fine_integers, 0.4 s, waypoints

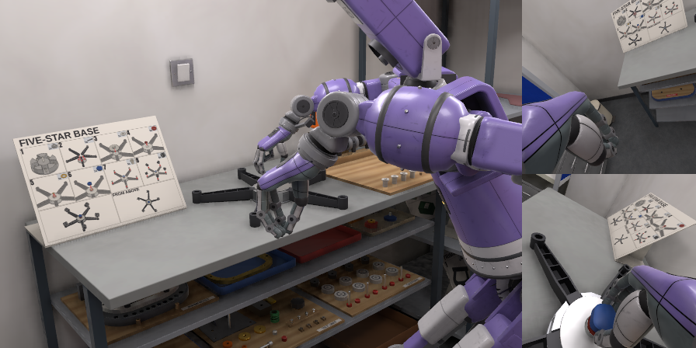R 450 -444 83, 0 0 -100, 95 31 0, 35, tips 16 21 124, 24 71 125, 6 70 125, -10 43 56. L 380 338 222, 0 0 -100, -97 24 0, 0, tips 14 -41 123, 22 -50 125, 4 -50 125, -13 -51 122. Base. Camera 340 1218 582, 8 -95 -29, -100 -7 -4
44993,-44401,8332,18490,25390,67,3463,1575,2083,12419,2434,7118,12541,619,6975,12486,-996,4280,5566,37996,33785,22241,-19384,24716,27,0,1396,-4118,12317,2170,-5021,12541,417,-4968,12502,-1299,-5108,12168,0,0,0

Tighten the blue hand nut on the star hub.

44990,-44357,8305,18496,25431,48,4418,1558,1431,12439,2452,7689,12541,608,7596,12506,-995,4231,5663,38040,33753,22196,-19284,24858,31,7,1489,-4355,12254,2130,-4760,12470,428,-4856,12443,-1300,-5102,12170,-63,37,-3
